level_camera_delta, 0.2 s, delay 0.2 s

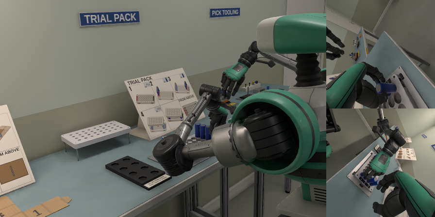R 271 327 1313, -24 94 24, -72 0 -69, 31, tips 15 24 124, 24 70 125, 6 70 126, -10 41 66, -21 39 59. L 186 451 1219, -26 94 23, -68 0 -73, 25, tips 14 -27 124, 24 -66 126, 6 -67 125, -10 -43 56, -22 -41 51. Base. Camera 529, -2 27 96, 100 6 0

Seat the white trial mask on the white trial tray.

R500500500500500500499t500501500m500500500r500500500l500500500 L491448479500501500508t501503500i500495500m500497500r500503508l501502507 B500500500
